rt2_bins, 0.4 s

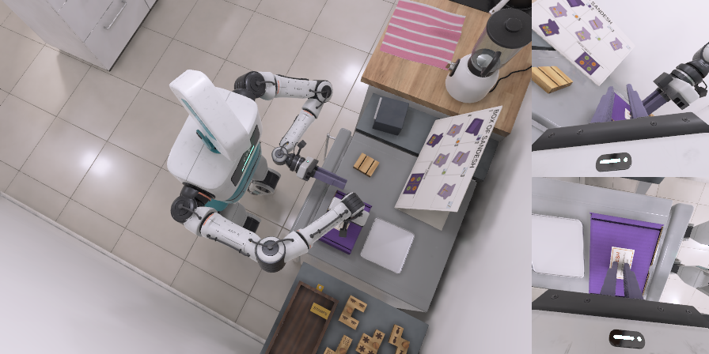R 522 -20 927, 0 0 -100, -100 6 0, 14. L 467 95 978, 100 -4 -3, 0 -62 79, 30. Base. Camera 480 -330 2388, -20 23 -95, 91 40 -9

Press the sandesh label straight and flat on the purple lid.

0 129 143 133 128 128 128 226 128 128 128 128 128 128 195 128 128 128
